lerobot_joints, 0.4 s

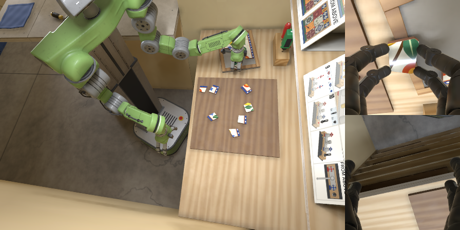R joints 0 -47 91 72 112 157 11, 392 -200 972, 0 0 -100, -19 98 0, 126, tips 18 -74 147, 18 74 147, -18 74 147, -18 -74 147. L joints 26 -6 61 57 126 139 26, 491 403 936, 7 4 -100, -27 96 2, 36, tips 18 26 146, 18 -26 146, -18 -25 146, -18 25 146. Torso joints 747. Base. Camera 754 -343 2050, -35 23 -91, 82 54 -18
{"right_j1.pos": 0.5, "right_j2.pos": -47.0, "right_j3.pos": 91.2, "right_j4.pos": 71.8, "right_j5.pos": 112.5, "right_j6.pos": 156.5, "right_j7.pos": 11.1, "right_grip.pos": 100, "right_thumb_x.pos": 18.4, "right_thumb_y.pos": -73.8, "right_thumb_z.pos": 146.7, "right_index_x.pos": 18.4, "right_index_y.pos": 73.7, "right_index_z.pos": 146.7, "right_middle_x.pos": -18.4, "right_middle_y.pos": 73.7, "right_middle_z.pos": 146.7, "right_ring_x.pos": -18.4, "right_ring_y.pos": -73.7, "right_ring_z.pos": 146.7, "left_j1.pos": 26.4, "left_j2.pos": -5.7, "left_j3.pos": 61.3, "left_j4.pos": 57.4, "left_j5.pos": 126.3, "left_j6.pos": 139.0, "left_j7.pos": 25.8, "left_grip.pos": 29, "left_thumb_x.pos": 18.5, "left_thumb_y.pos": 26.3, "left_thumb_z.pos": 145.9, "left_index_x.pos": 18.4, "left_index_y.pos": -26.0, "left_index_z.pos": 145.9, "left_middle_x.pos": -18.4, "left_middle_y.pos": -24.9, "left_middle_z.pos": 145.7, "left_ring_x.pos": -18.4, "left_ring_y.pos": 25.0, "left_ring_z.pos": 145.9, "t1.pos": 746.8, "forward.pos": 0.0, "left.pos": 0.0, "turn_left.pos": 0.0}

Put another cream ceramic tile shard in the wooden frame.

{"right_j1.pos": 0.5, "right_j2.pos": -47.0, "right_j3.pos": 91.2, "right_j4.pos": 71.8, "right_j5.pos": 112.5, "right_j6.pos": 156.5, "right_j7.pos": 11.1, "right_grip.pos": 100, "right_thumb_x.pos": 18.4, "right_thumb_y.pos": -73.8, "right_thumb_z.pos": 146.7, "right_index_x.pos": 18.4, "right_index_y.pos": 73.6, "right_index_z.pos": 146.7, "right_middle_x.pos": -18.4, "right_middle_y.pos": 73.6, "right_middle_z.pos": 146.7, "right_ring_x.pos": -18.4, "right_ring_y.pos": -73.6, "right_ring_z.pos": 146.7, "left_j1.pos": 32.9, "left_j2.pos": -5.6, "left_j3.pos": 65.1, "left_j4.pos": 51.2, "left_j5.pos": 132.9, "left_j6.pos": 130.2, "left_j7.pos": -18.7, "left_grip.pos": 17, "left_thumb_x.pos": 18.5, "left_thumb_y.pos": 19.7, "left_thumb_z.pos": 144.2, "left_index_x.pos": 18.4, "left_index_y.pos": -13.6, "left_index_z.pos": 142.4, "left_middle_x.pos": -18.4, "left_middle_y.pos": -13.6, "left_middle_z.pos": 143.0, "left_ring_x.pos": -18.4, "left_ring_y.pos": 13.7, "left_ring_z.pos": 143.2, "t1.pos": 746.8, "forward.pos": -0.1, "left.pos": 0.1, "turn_left.pos": 0.0}
